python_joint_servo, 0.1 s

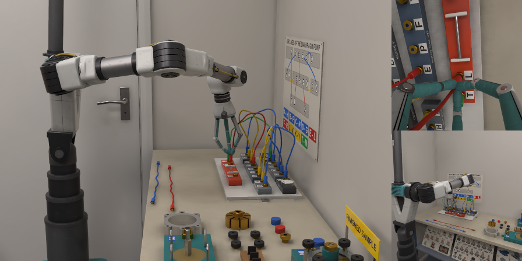R joints 106 26 -113 81 -81 66 90, 634 -37 82, 16 7 -99, -79 61 -9, 0, tips 0 -5 199, 1 2 196, -6 5 200. Torso joints 309. Base. Camera 350 -1933 583, 8 97 -21, 100 -8 0
arm.servo_j([1.853, 0.448, -1.972, 1.406, -1.416, 1.156, 1.567])
arm.gripper.move(0.000)
arm.move_thumb(0.000, -0.005, 0.199)
arm.move_index(0.001, 0.002, 0.196)
arm.move_middle(-0.006, 0.005, 0.200)
torso.move(0.309)
base.move(0.000, 0.000, 0.000)

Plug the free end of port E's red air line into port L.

arm.servo_j([1.833, 0.443, -1.981, 1.399, -1.424, 1.148, 1.567])
arm.gripper.move(0.029)
arm.move_thumb(0.000, 0.017, 0.189)
arm.move_index(-0.015, -0.009, 0.186)
arm.move_middle(0.025, -0.014, 0.183)
